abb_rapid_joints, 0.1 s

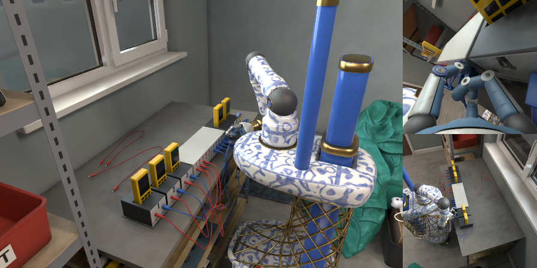R joints 52 70 -16 119 75 93 -23, 344 -120 812, 67 72 -17, 2 -25 -97, 13, tips 0 -5 139, -18 -10 95, -8 15 148. Torso joints 529. Base. Camera -142 1044 1501, 42 -78 -47, -89 -46 -4
MoveAbsJ [51.8,70.3,-16.3,119.0,75.2,92.7,-22.6], vmax, fine, tool0;
g_MoveTo 12.7;
Set_thumb [0.0,-4.9,139.2];
Set_index [-18.0,-10.4,95.4];
Set_middle [-8.2,15.2,147.9];
Set_torso [529.0];
Set_base [0.0,0.0,0.0];

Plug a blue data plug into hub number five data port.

MoveAbsJ [51.7,70.4,-16.2,118.8,75.6,92.5,-22.5], vmax, fine, tool0;
g_MoveTo 13.1;
Set_thumb [0.0,16.4,123.1];
Set_index [-18.2,-10.4,95.7];
Set_middle [2.7,-5.8,138.6];
Set_base [-0.1,0.0,0.0];
